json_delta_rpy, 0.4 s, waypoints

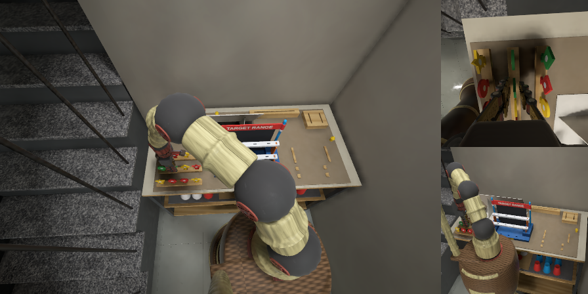R 483 381 67, 0 -1 -100, 100 -10 0, 21. Base. Camera 43 189 1035, 48 -7 -88, -14 -99 1

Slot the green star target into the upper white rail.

{"arm": {"position": {"x": 0.1, "y": -0.2, "z": -1.6}, "rotation": {"roll": 0.6, "pitch": 0.0, "yaw": 0.3}, "grip": 0.00}, "base": {"forward": -0.1, "left": 0.4, "turn_left": 0.0}}
